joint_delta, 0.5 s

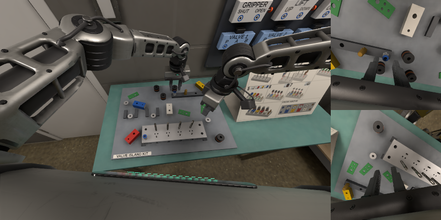R joints 106 41 -118 122 -89 68 -154, 354 -145 966, -1 1 -100, -78 62 1, 26. L joints 88 -4 -116 50 -74 70 -119, 528 -19 902, 0 0 -100, -16 99 0, 33. Torso joints 470. Base. Head 4 57. Camera 109 4 1330, 54 4 -84, 7 -100 0

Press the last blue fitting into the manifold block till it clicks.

R501526493492497506436500 L498500499501498496501500 B500500500
